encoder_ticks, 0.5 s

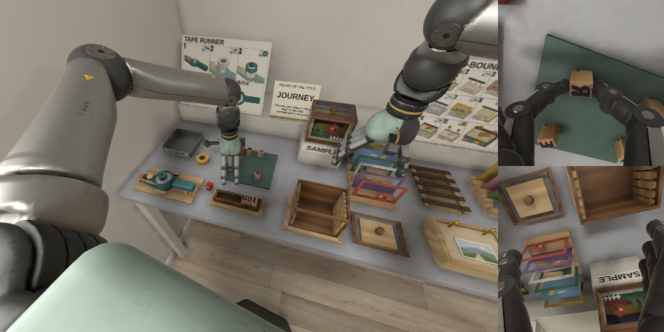R joints 121 20 -108 90 -84 29 67, 550 -104 259, 0 0 -100, 0 100 0, 126, tips 0 -75 145, 23 74 147, 0 74 147, -23 74 147. L joints 104 40 -125 86 -66 14 -21, 576 309 40, -3 0 -100, 91 41 -3, 18, tips 0 19 145, 23 -100 131, 0 -17 146, -23 -97 134. Torso joints 691. Base. Camera 128 33 616, 61 27 -75, 41 -91 0
3430,2281,819,3077,1095,2379,2809,126,0,-75,145,23,74,147,0,74,147,-23,74,147,3236,2501,627,3025,1294,2209,1814,18,0,19,145,23,-100,131,0,-17,146,-23,-97,134,691,0,0,2048

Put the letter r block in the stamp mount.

3430,2281,819,3077,1095,2379,2809,126,0,-75,145,23,74,147,0,74,147,-23,74,147,3295,2526,657,3121,1238,2211,1843,3,0,0,137,23,-88,140,0,13,131,-23,-88,141,691,0,0,2048
